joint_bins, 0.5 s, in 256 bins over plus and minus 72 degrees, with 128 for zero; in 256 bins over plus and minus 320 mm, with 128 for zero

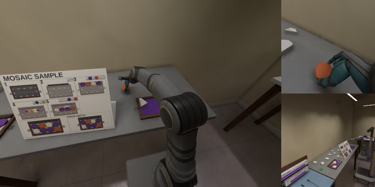R joints -8 11 1 98 15 30 12, 560 131 900, 4 38 -93, 99 -11 0, 33, tips 12 8 105, 12 70 105, 6 37 55. Torso joints 369. Base. Head -12 44. Camera 20 142 1345, 70 -15 -69, -21 -98 0

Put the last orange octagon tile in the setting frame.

142 100 117 154 149 140 91 56 128 128 128 128 128 128 128 128 127 128 128 128 128 128 128
